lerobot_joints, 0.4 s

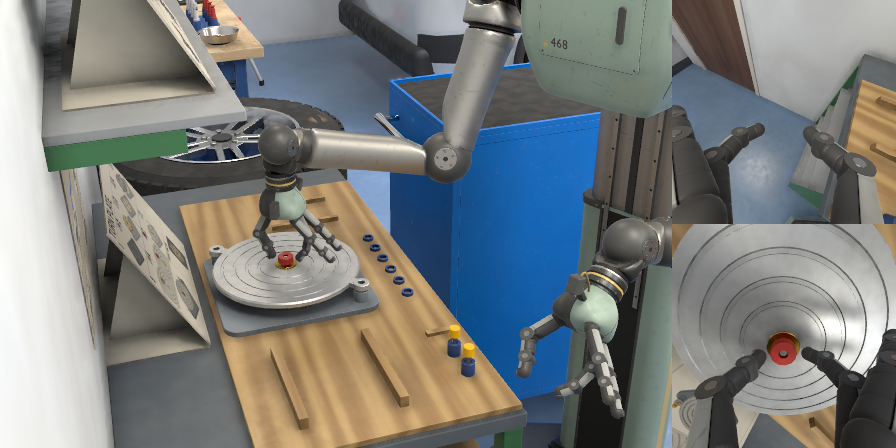R joints 22 -4 51 89 -64 -111 -111, 473 -432 91, 0 0 -100, -58 82 0, 40, tips 0 -30 145, 23 103 129, 0 28 147, -23 100 131. L joints -18 18 -11 124 10 -51 104, 527 244 177, 81 2 -59, 3 -100 0, 44, tips 0 32 145, 23 -103 129, 0 -30 146, -23 -103 129. Torso joints 866. Base. Camera 1357 813 916, -57 -69 -45, -76 65 -4
{"right_j1.pos": 21.5, "right_j2.pos": -4.1, "right_j3.pos": 50.9, "right_j4.pos": 88.9, "right_j5.pos": -64.0, "right_j6.pos": -111.2, "right_j7.pos": -111.2, "right_grip.pos": 32, "right_thumb_x.pos": 0.0, "right_thumb_y.pos": -30.0, "right_thumb_z.pos": 145.4, "right_index_x.pos": 23.0, "right_index_y.pos": 102.8, "right_index_z.pos": 128.9, "right_middle_x.pos": 0.0, "right_middle_y.pos": 28.1, "right_middle_z.pos": 146.7, "right_ring_x.pos": -23.0, "right_ring_y.pos": 100.4, "right_ring_z.pos": 131.2, "left_j1.pos": -18.4, "left_j2.pos": 18.2, "left_j3.pos": -11.0, "left_j4.pos": 124.0, "left_j5.pos": 9.7, "left_j6.pos": -51.0, "left_j7.pos": 104.0, "left_grip.pos": 35, "left_thumb_x.pos": 0.0, "left_thumb_y.pos": 31.5, "left_thumb_z.pos": 144.6, "left_index_x.pos": 23.0, "left_index_y.pos": -102.6, "left_index_z.pos": 129.2, "left_middle_x.pos": 0.0, "left_middle_y.pos": -30.1, "left_middle_z.pos": 146.1, "left_ring_x.pos": -23.0, "left_ring_y.pos": -102.6, "left_ring_z.pos": 129.2, "t1.pos": 865.7, "forward.pos": 0.0, "left.pos": 0.0, "turn_left.pos": 0.0}

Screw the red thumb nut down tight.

{"right_j1.pos": 21.4, "right_j2.pos": -4.0, "right_j3.pos": 50.7, "right_j4.pos": 89.0, "right_j5.pos": -63.4, "right_j6.pos": -111.1, "right_j7.pos": -128.1, "right_grip.pos": 20, "right_thumb_x.pos": 0.0, "right_thumb_y.pos": -20.3, "right_thumb_z.pos": 145.4, "right_index_x.pos": 23.0, "right_index_y.pos": 102.2, "right_index_z.pos": 129.1, "right_middle_x.pos": 0.0, "right_middle_y.pos": 19.4, "right_middle_z.pos": 146.7, "right_ring_x.pos": -23.0, "right_ring_y.pos": 102.2, "right_ring_z.pos": 129.5, "left_j1.pos": -18.4, "left_j2.pos": 18.3, "left_j3.pos": -11.0, "left_j4.pos": 124.1, "left_j5.pos": 9.7, "left_j6.pos": -51.1, "left_j7.pos": 104.0, "left_grip.pos": 35, "left_thumb_x.pos": 0.0, "left_thumb_y.pos": 31.6, "left_thumb_z.pos": 144.6, "left_index_x.pos": 23.0, "left_index_y.pos": -102.5, "left_index_z.pos": 129.3, "left_middle_x.pos": 0.0, "left_middle_y.pos": -30.3, "left_middle_z.pos": 146.1, "left_ring_x.pos": -23.0, "left_ring_y.pos": -102.5, "left_ring_z.pos": 129.3, "t1.pos": 865.1, "forward.pos": 0.0, "left.pos": 0.1, "turn_left.pos": 0.0}
